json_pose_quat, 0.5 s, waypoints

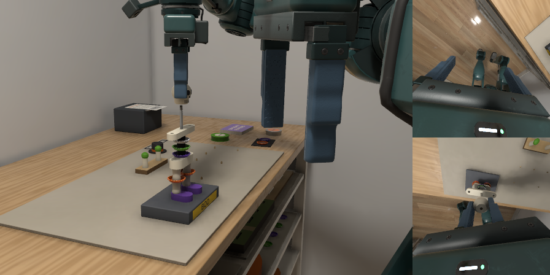R 411 -210 1067, 0 0 -100, -13 -99 0, 31. L 348 182 1084, 0 0 -100, 0 -100 0, 110. Base. Camera 471 535 1165, -13 -96 -24, -99 14 0
{"right": {"position": [0.411, -0.210, 1.067], "rotation": [0.001, -0.998, 0.064, -0.002], "gripper": 0.031}, "left": {"position": [0.348, 0.182, 1.084], "rotation": [0.000, 1.000, 0.000, 0.000], "gripper": 0.110}, "base": [0.000, 0.000, 0.000]}

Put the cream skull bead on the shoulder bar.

{"right": {"position": [0.411, -0.211, 1.059], "rotation": [0.002, -0.998, 0.065, -0.002], "gripper": 0.025}}
